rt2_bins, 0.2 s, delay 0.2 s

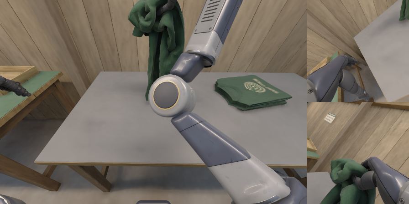R 637 -21 452, 50 41 -76, 60 47 65, 6, tips 23 41 122, 19 64 126, 3 59 126, -12 55 120, -28 54 109. L 391 472 222, 0 0 -100, -100 0 0, 96, tips 15 12 123, 21 -106 124, 4 -106 125, -13 -107 122, -28 -104 102. Base. Head 0 42. Camera 117 2 483, 74 0 -67, 0 -100 0

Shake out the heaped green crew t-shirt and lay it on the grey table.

0 128 128 128 128 128 128 255 128 128 128 128 128 128 128 127 127 128 128 128 128 128 128 128 128 128 128 128 128 0 128 128 128 128 128 128 128 128 128 128 128 128 128 128 128 128 128 128 128 128
